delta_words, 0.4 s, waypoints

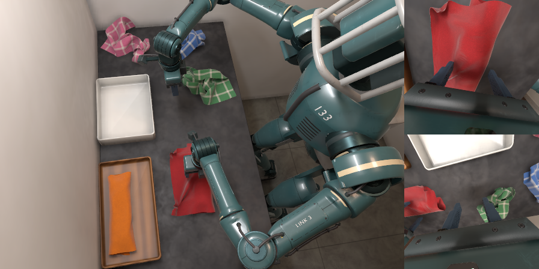R -41 896 591, 7 100 2, -16 -1 99, 50. L 55 1018 326, 0 100 0, 99 0 15, 80. Camera 1063, 5 91 42, 100 -6 0

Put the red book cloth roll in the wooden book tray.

L down 22 away 1
